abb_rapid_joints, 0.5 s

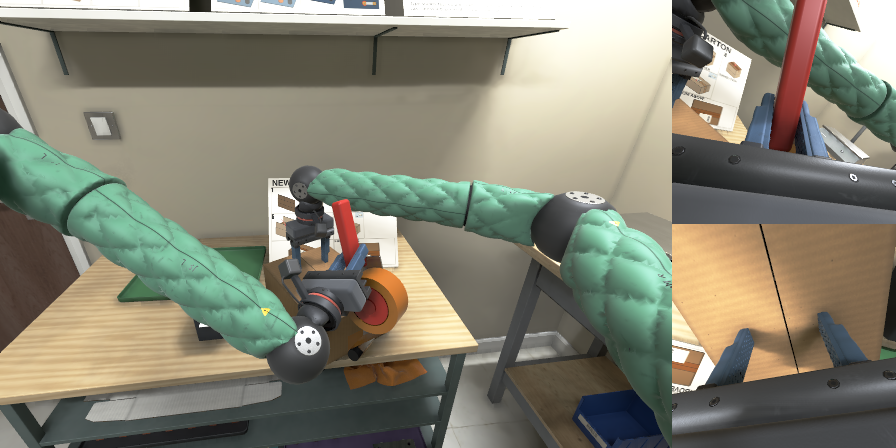R joints 93 18 -91 86 92 -89 33, 826 76 137, 0 0 -100, -58 81 0, 69. L joints 113 29 -128 139 -23 -89 -36, 648 -25 274, 88 -41 23, -47 -81 35, 22. Torso joints 602. Base. Camera 155 2 573, 90 2 -44, 2 -100 0
T_ROB_R: MoveAbsJ [92.5,18.0,-91.3,86.4,91.8,-89.4,32.9], vmax, fine, tool0;
T_ROB_R: g_MoveTo 69.2;
T_ROB_L: MoveAbsJ [112.6,28.7,-127.6,138.7,-22.7,-89.1,-35.9], vmax, fine, tool0;
T_ROB_L: g_MoveTo 21.8;
Set_torso [602.5];
Set_base [0.0,0.0,0.0];

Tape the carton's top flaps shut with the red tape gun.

T_ROB_R: MoveAbsJ [92.3,17.9,-91.6,86.4,91.5,-89.1,33.1], vmax, fine, tool0;
T_ROB_R: g_MoveTo 70.0;
T_ROB_L: MoveAbsJ [104.7,33.9,-124.1,133.5,-53.4,-66.0,-39.4], vmax, fine, tool0;
T_ROB_L: g_MoveTo 0.0;
